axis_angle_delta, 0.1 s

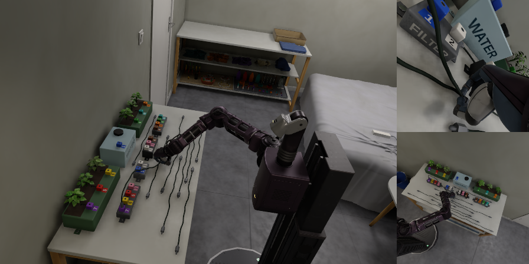R 572 -306 12, -8 -25 -97, 95 -33 0, 0, tips 15 28 90, 16 42 91, 5 37 59, -8 34 53, -17 33 48. Base. Camera 372 898 1075, 2 -82 -57, -99 -10 12

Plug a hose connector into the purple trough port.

position: 0.6 1.1 2.6; rotation: 0.96 -0.29 -0.01 1.5; thumb: 0.2 1.7 -1.0; index: 0.4 -1.5 -1.2; middle: 0.0 0.0 -0.3; ring: 0.0 0.0 -0.2; little: 0.0 0.0 -0.2
base: 0.0 0.0 0.0
